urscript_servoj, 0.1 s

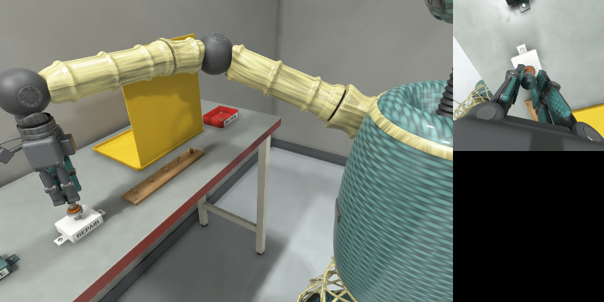R joints 111 9 81 73 112 91 -150, 806 143 112, 0 -1 -100, 53 -85 0, 25. Torso joints 443. Base. Camera 334 537 502, 21 -83 -52, -98 -22 -4
servoj([1.9401, 0.1556, 1.4106, 1.2779, 1.9481, 1.5912, -2.6093])
rq_move(198)
set_torso([0.443])
set_base([0.000, 0.000, 0.0000])

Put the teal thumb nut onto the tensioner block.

servoj([1.9384, 0.1571, 1.4097, 1.2826, 1.9467, 1.5884, -2.6067])
rq_move(229)
set_base([0.000, 0.000, 0.0002])
